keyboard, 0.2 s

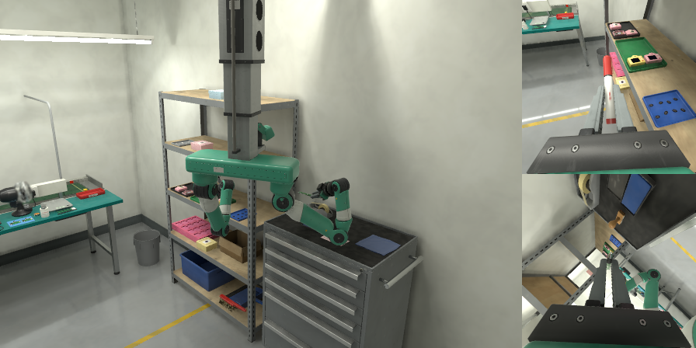R 272 674 1789, -37 49 79, -49 62 -61, 9. L -286 821 2149, -44 54 72, 82 -7 57, 15. Base. Camera 1390, 0 30 95, 100 -1 0

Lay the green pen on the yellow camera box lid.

R> x9 L> x15 B 14 52 -0.1
